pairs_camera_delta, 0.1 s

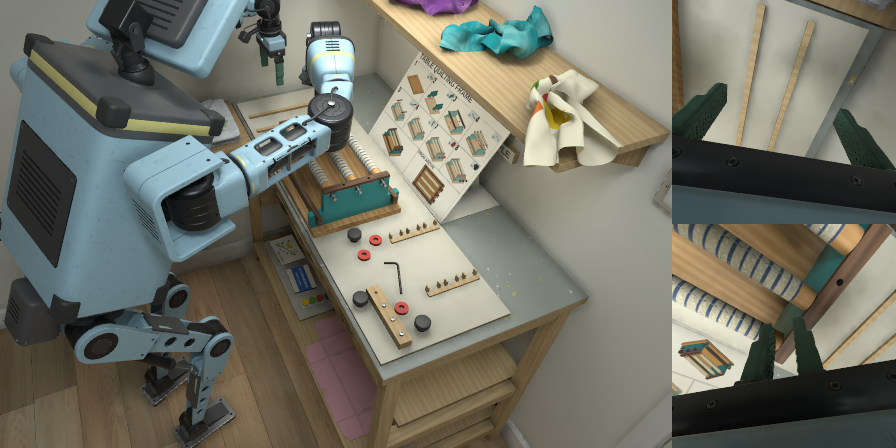R -33 -318 1464, -3 70 71, -93 -28 23, 20. L -191 -457 1594, -3 70 71, -45 -65 62, 110. Base. Camera 992, 3 -70 -71

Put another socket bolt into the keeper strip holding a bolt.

R: position x=+13 y=+34 z=-35 rotation rx=-0.2 ry=+2.5 rz=+2.9 | L: position x=+1 y=+0 z=+0 | base forward=+0 left=+0 turn_left=+0.0
